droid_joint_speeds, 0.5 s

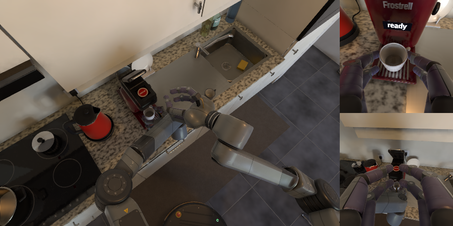R joints 66 2 -64 97 36 -60 119, 664 307 1427, 52 74 -44, 82 -57 1, 13, tips 22 -16 176, 22 16 176, -22 16 176, -22 -16 176. L joints 81 48 -109 77 -147 68 18, 755 429 1021, 49 62 -62, 78 -62 0, 60, tips 22 32 180, 22 -48 179, -22 -56 176, -22 57 176. Torso joints 857. Camera 343 283 2047, 39 4 -92, 13 -99 2

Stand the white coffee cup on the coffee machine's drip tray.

[0.00, 0.00, 0.00, -0.01, 0.00, 0.00, 0.00, 0.91, 0.000, 0.000, 0.000, 0.000, 0.000, 0.000, 0.000, 0.000, 0.000, 0.000, 0.000, 0.000, -0.01, -0.01, 0.00, -0.03, 0.00, -0.02, 0.00, 0.70, 0.000, 0.000, 0.000, 0.000, 0.000, 0.000, 0.000, 0.000, 0.000, 0.000, 0.000, 0.000, 0.000]
